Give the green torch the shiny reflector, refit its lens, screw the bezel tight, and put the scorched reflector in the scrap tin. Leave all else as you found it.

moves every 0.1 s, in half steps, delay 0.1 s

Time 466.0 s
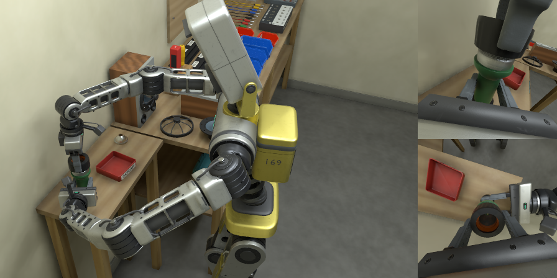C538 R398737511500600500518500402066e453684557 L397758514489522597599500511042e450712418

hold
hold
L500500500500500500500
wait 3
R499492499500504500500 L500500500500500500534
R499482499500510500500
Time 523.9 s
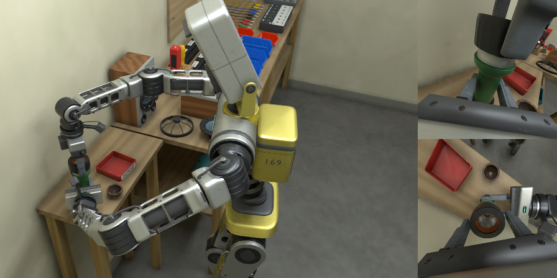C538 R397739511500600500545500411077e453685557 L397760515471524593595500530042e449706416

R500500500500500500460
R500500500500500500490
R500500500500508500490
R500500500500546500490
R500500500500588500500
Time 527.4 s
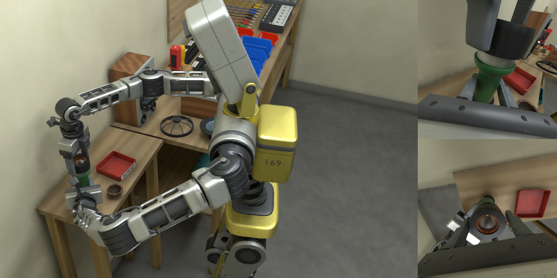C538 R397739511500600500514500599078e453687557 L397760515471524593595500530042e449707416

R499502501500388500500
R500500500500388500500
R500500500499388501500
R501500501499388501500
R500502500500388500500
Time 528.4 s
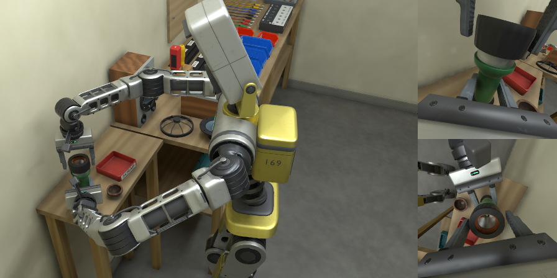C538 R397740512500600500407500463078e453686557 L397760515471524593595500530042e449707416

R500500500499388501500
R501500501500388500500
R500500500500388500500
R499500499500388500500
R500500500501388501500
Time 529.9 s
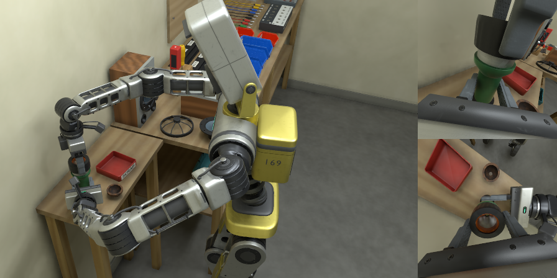C538 R397739511500600500545500411067e453685557 L397760515471524593595500530042e449707416

R500500500500544500490
R500500500500582500500
R500500500500600500500
R500500500500604500500
R500500500500604500500
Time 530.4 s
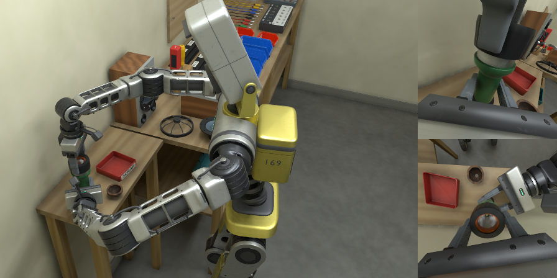C538 R397739511500600500487500401067e453685557 L397760515471524593596500530042e449707416

R500500500500604500500
R500500500500604500500
R499500499501604499500
R499500499501604499500
R500502500500604500500
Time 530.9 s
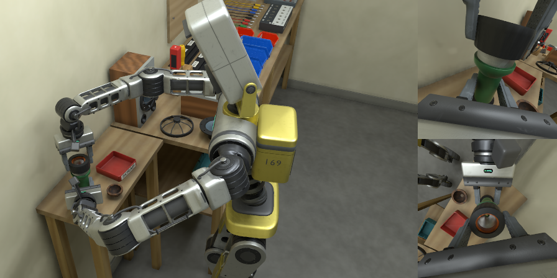C538 R397739512500600500411500455067e453685557 L396760515471524593595500530042e449707416

R500502500499604499500
R499502499499606499500
R500502497499606499500e499510496
R500502497499604499500
R499502499497604500500
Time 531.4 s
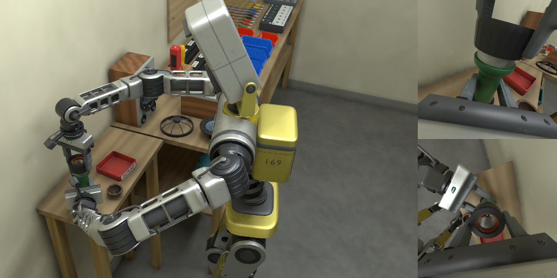C538 R397740512500600501412499548067e453686557 L396760515471524593595499530042e449706416

R499502499497604500500
R499500499499604499500
R499500499499604499500
R499502499497604500500
R499502499497604500500
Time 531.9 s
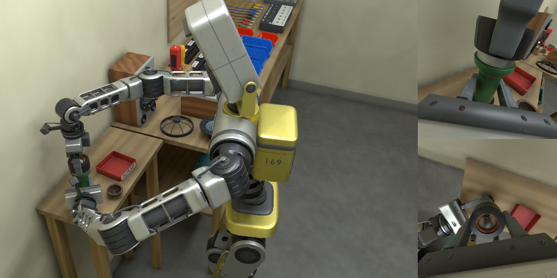C538 R398740512500600501490499599067e453687557 L396760515471524593595500530042e449706416

R499500499497606500500
R497500500497606500500
R497500500497604500500
R497500500499604501500
R497502500499604501500
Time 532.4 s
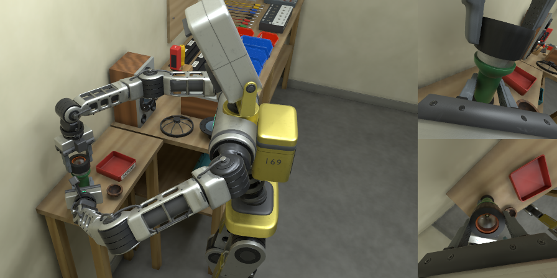C538 R398740512500600501576499565067e453687557 L397760515471525593596500530042e449706416

R497500500499604501500
R497500500499596501500
R497500500499584501500
R497500500499570501500
R499500501499558501500
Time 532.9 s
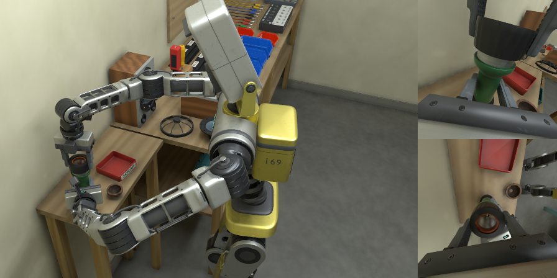C538 R398740511500600500599500486067e453688557 L397760515472524593596500529042e449706417

R499500501500538500500
hold
hold
R499502501500504500500
R499502501500506500500
R499502501500518500500
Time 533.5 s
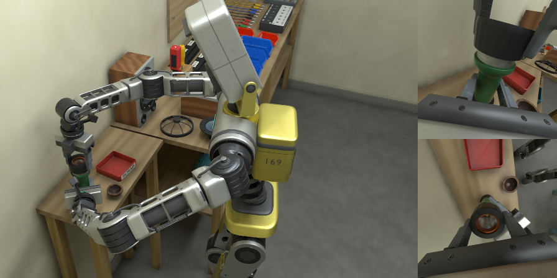C538 R398740511500600500594500466066e453688557 L397760515473524593596500528042e448706417

R497500500500532500500
R499500501500534500500
R499502501500530500500
hold
R499502501501508499500
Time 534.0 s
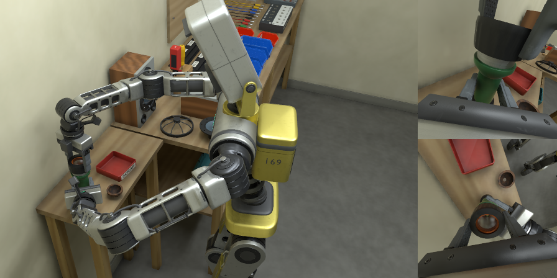C538 R397740511500600500584500446066e453688557 L396760515472524593596500529042e448706417

hold
hold
L500500500500500500500
hold
hold
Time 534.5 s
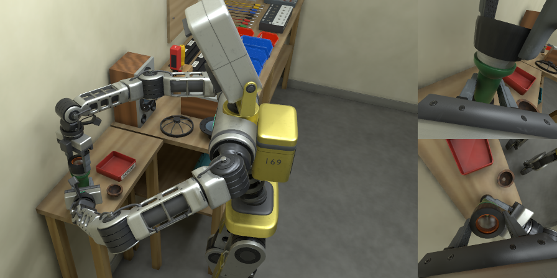C538 R397740511500600500584500445066e453688557 L396760515473524593596500528042e448706417

hold
L500500500500500500500
hold
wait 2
R500502503500500500518 L500500500500500500534
hold
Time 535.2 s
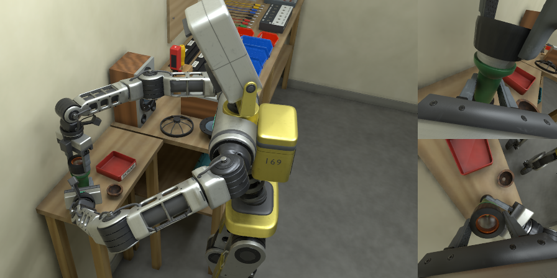C538 R397740511500600500584500445066e453688557 L396760515473524593596500528042e448705417

hold
hold
hold
R500498500500472500500 L503498489500498500500
R500498500501426501500 L508494473501496501500
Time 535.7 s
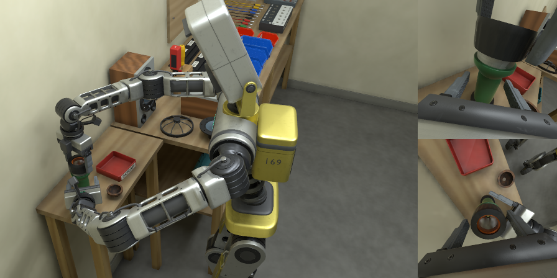C538 R397740512500600500585500447084e453688557 L396760515473524593596500528076e448705417

R501500499501396501500 L517486447
R501500499500390500500 L525478420
R500496500501412501500 L528468406
R497490500503448503500 L531462404e540448425
R499478501505470506500 L530458405
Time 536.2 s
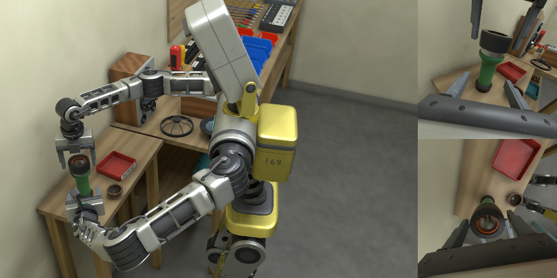C538 R397739511499600500596501527084e453687557 L402754496471524593595500530076e455701402

R499464501505476506488 L528456406
R510454502507474507500 L525464423
R525452501508468509500 L518474446
R550462501508466509500 L510486469
R577478498510466508500
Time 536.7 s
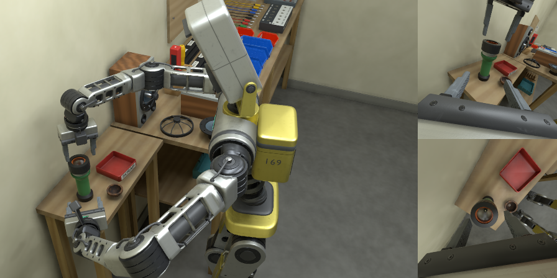C538 R401729512491599506585505552072e454682561 L409745476471524593595500530076e467690387

R593496499510466508500
R596512499510464508500
R581536502508464506500
R555564504508466506500
R525586507508466506500
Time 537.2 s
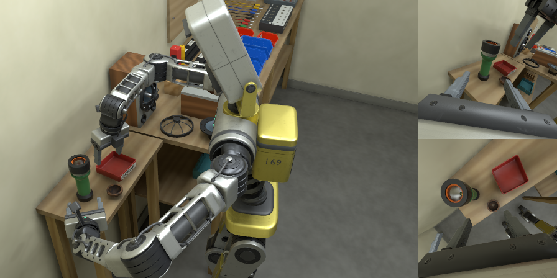C538 R423732512481598509564505577072e456681574 L409745475471524593596500530076e468689386

R502596509508464509500
R492596510508464509500
R488590508508466509500
R490570507507468507500
R493546504507468507500
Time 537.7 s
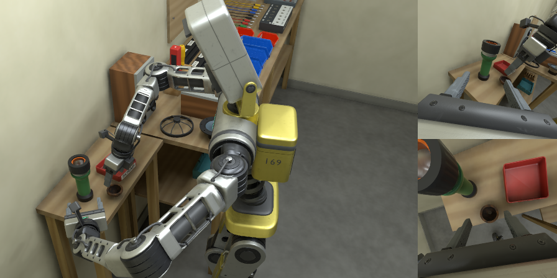C538 R423757514470595509535502594072e457692578 L409745475471524593596500530076e468689386

R497522500505478506500
R500508500
R500502500500498500500
hold
hold
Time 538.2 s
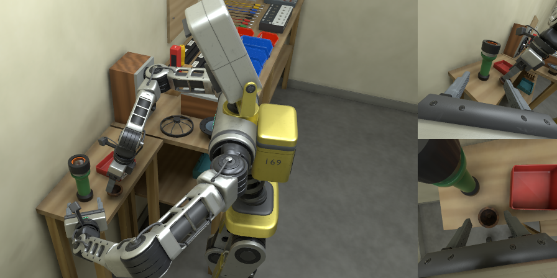C538 R422761514466594508522500598072e458694579 L409745475471524593596500530076e468689386

R500500500
R499514501
R499528501
R500534500
R499530499
R499524499
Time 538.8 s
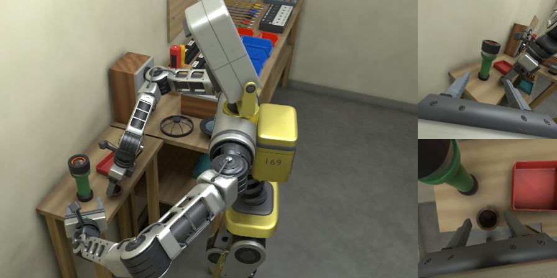C538 R422766514466594508522500597072e458697578 L409745476471524593596500530076e468689386

R500516500
R501508501
hold
R500500500
R500500500500500500480
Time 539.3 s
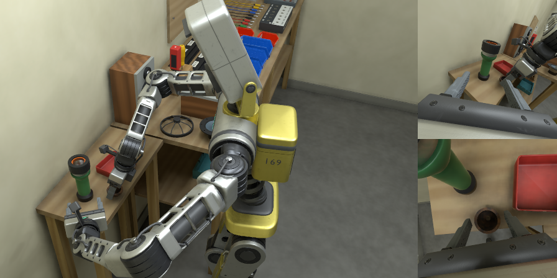C538 R422770514466594508522500597072e458699578 L409745476471524593596500530076e468689386

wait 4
R500500500500500500496
hold
hold
R500490500
R500480500
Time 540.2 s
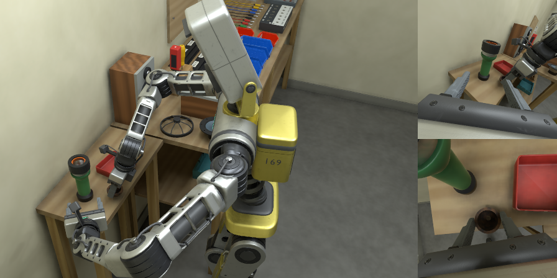C538 R422770514466594508522500597055e458699578 L409745475471524593596500530076e468689386

R498470504
R498466513
R496466531500494500500
R493472552500488500500e517468555
R492478575500482500500
